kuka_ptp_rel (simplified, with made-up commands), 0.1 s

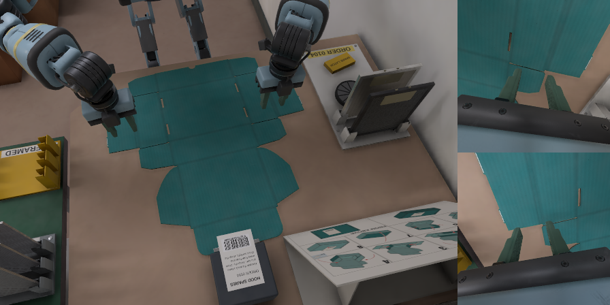R joints 112 38 -82 80 86 -89 44, 601 -235 71, 0 8 -100, 4 100 8, 42. L joints 109 23 -73 65 78 -94 38, 637 164 70, -1 -8 -100, 4 100 -8, 42. Torso joints 358. Base. Camera 1147 -126 799, -47 15 -87, 31 95 0

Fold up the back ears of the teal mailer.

R: PTP_REL {A1 -0.51, A2 -3.02, A3 -0.04, A4 -5.30, A5 -0.58, A6 0.81, A7 -2.33}
L: PTP_REL {A1 -0.35, A2 -1.26, A3 0.06, A4 -4.24, A5 -0.53, A6 1.59, A7 -3.22}
